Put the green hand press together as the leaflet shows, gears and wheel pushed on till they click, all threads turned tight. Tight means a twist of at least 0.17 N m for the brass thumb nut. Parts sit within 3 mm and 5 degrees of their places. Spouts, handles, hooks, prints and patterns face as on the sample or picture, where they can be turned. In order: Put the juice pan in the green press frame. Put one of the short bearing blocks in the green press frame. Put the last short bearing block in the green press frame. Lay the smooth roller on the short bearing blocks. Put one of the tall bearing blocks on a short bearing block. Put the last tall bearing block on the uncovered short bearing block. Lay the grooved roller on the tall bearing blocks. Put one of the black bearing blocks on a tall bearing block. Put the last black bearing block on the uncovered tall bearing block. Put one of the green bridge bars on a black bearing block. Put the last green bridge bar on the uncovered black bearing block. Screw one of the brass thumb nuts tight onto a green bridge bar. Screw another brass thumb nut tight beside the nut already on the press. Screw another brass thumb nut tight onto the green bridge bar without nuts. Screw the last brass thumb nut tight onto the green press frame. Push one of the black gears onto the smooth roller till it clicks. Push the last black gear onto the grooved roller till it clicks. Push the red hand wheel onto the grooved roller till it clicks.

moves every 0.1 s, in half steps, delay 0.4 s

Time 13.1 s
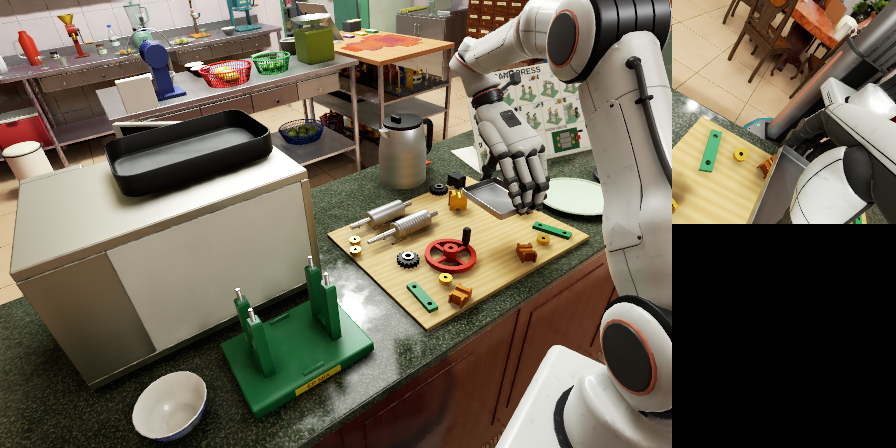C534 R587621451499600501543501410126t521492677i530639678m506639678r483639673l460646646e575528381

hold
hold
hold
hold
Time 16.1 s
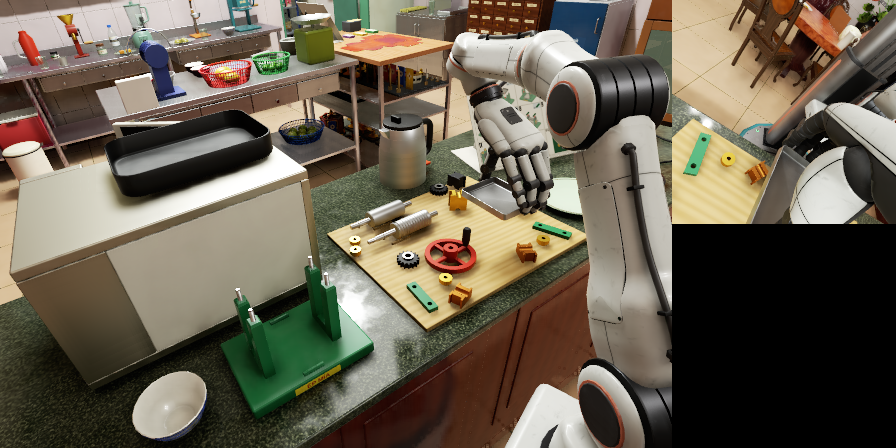C534 R583616446499600500552500414126t522492677i529639678m505639678r483639673l461646646e573544369

R424482452498444501500
R422482451499444503500
R423484453499444503500
R424484452498444501500t498522503i500487502m501492500r500496501
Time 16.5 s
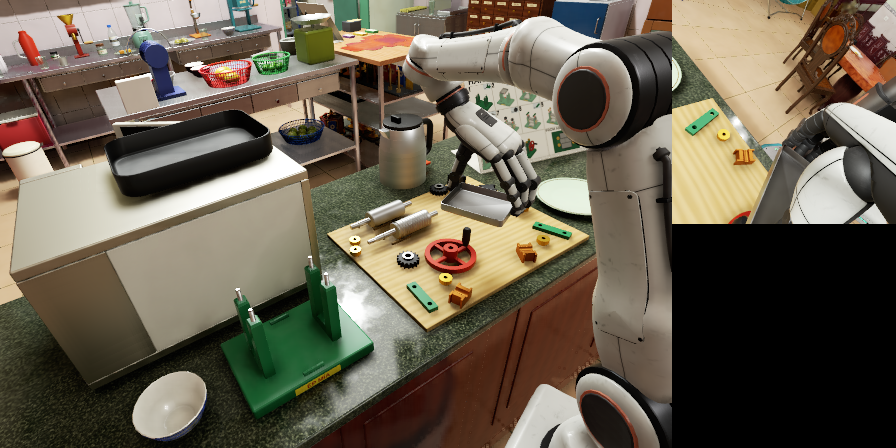C534 R566612436500600500583500444126t522492677i529639678m505639678r483639673l460646646e568535353

R423482450500442500500
R424482452501442502500
R424482452499442503500
R422484451499442503500
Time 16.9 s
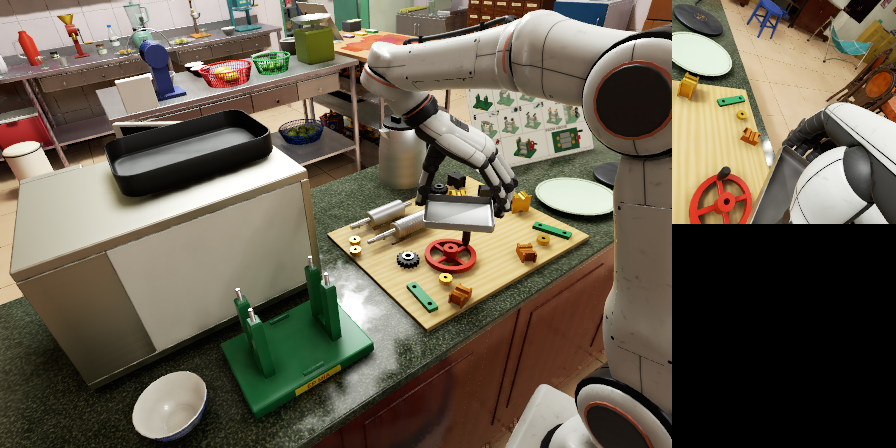C534 R549609426500600500599500484126t522492677i529639678m505639678r483639673l461646646e568531338

R423484453499444503500
R423482453499444503500
R423482453499444503500
R424484452499444503500
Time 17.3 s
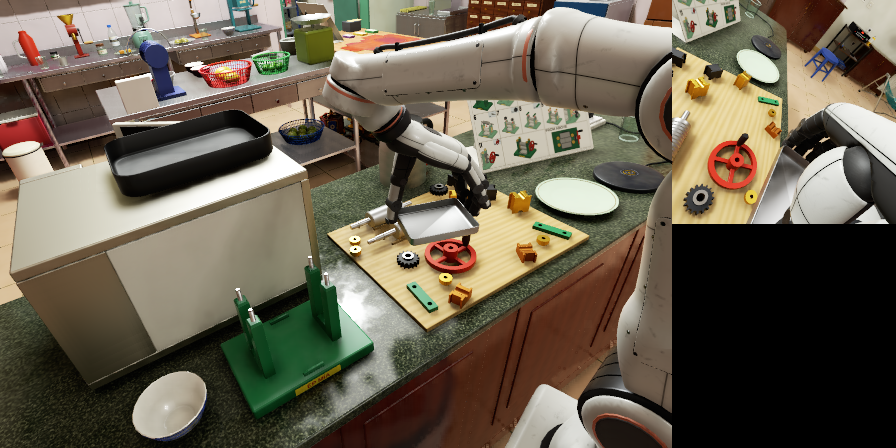C534 R532605416501600500596499528125t521492677i530639678m506639678r482639673l461646646e571528327

R423482453499442503500
R426482454498442501500
R426484454497442502500
R423482453498442504500t500521503r500497500
